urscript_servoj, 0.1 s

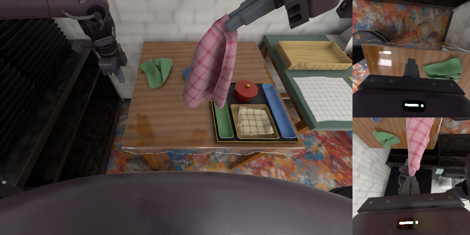R joints 145 68 -100 122 -56 45 86, 401 -104 1115, 22 70 -68, -97 9 -22, 2. L joints 125 33 -130 93 -70 28 54, 530 217 841, 0 0 -100, 100 -1 0, 0. Torso joints 555. Base. Head 0 60. Camera 121 -1 1249, 50 0 -87, 0 -100 0
servoj([2.5264, 1.1871, -1.7370, 2.1217, -0.9783, 0.7902, 1.4964]) # right
rq_move(250) # right
servoj([2.1899, 0.5777, -2.2711, 1.6186, -1.2162, 0.4873, 0.9386]) # left
rq_move(255) # left
set_torso([0.555])
set_base([0.000, 0.000, 0.0000])
set_head([-0.0003, 1.0458])

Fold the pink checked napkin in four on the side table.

servoj([2.5266, 1.1872, -1.7368, 2.1220, -0.9782, 0.7899, 1.4972]) # right
rq_move(247) # right
servoj([2.1859, 0.6187, -2.2456, 1.6324, -1.1965, 0.5159, 0.9385]) # left
rq_move(162) # left
set_base([0.000, 0.000, -0.0001])
